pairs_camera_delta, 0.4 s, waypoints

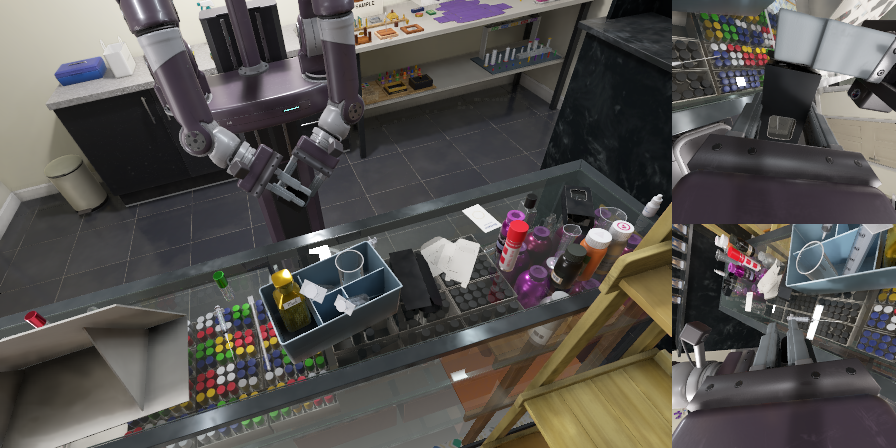R -71 -58 765, 83 49 27, -51 86 2, 15. L -98 -69 839, -53 84 13, -83 -49 -27, 55. Base. Camera 682, -11 -70 -70

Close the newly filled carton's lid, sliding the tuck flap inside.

R: position x=-1 y=+3 z=+0 rotation rx=-16.8 ry=-10.1 rz=-5.4 | L: position x=+0 y=+0 z=+0 grip=-4 | base forward=+0 left=+0 turn_left=+0.0
